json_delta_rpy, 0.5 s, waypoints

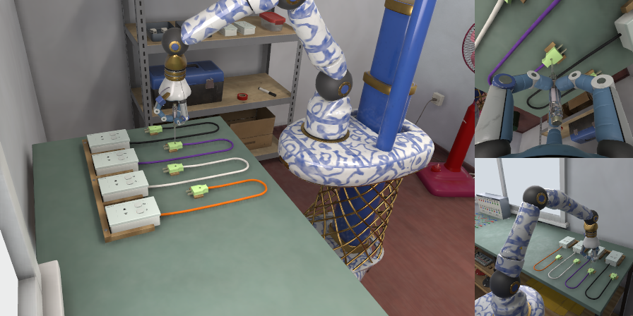R 535 -119 94, 2 -8 -100, 31 -95 8, 7, tips 0 -10 131, 9 7 131, -11 8 131. Base. Camera 831 964 686, -36 -76 -54, -92 40 5

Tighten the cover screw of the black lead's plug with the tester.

{"arm": {"position": {"x": 1.5, "y": 0.1, "z": -3.2}, "rotation": {"roll": -0.2, "pitch": -0.4, "yaw": -16.7}, "grip": 0.14, "thumb": {"thumb_x": -1.0, "thumb_y": 19.0, "thumb_z": -12.0}, "index": {"index_x": -30.0, "index_y": -14.0, "index_z": -37.0}, "middle": {"middle_x": 31.0, "middle_y": -19.0, "middle_z": -45.0}}, "base": {"forward": 0.0, "left": -0.2, "turn_left": 0.0}}
